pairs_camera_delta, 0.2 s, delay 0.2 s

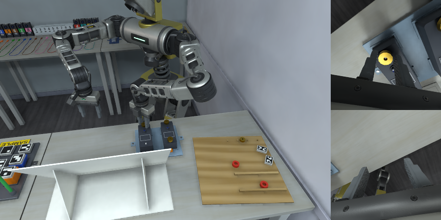R -343 21 1000, 2 77 63, -99 -6 11, 68. L -103 65 1027, 2 77 63, 81 36 -47, 31. Base. Camera 772, -2 -77 -63

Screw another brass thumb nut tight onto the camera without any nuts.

R: position x=+0 y=+0 z=+0 | L: position x=+0 y=-1 z=+1 rotation rx=-1.4 ry=-42.6 rz=-34.8 | base forward=+0 left=+0 turn_left=+0.0
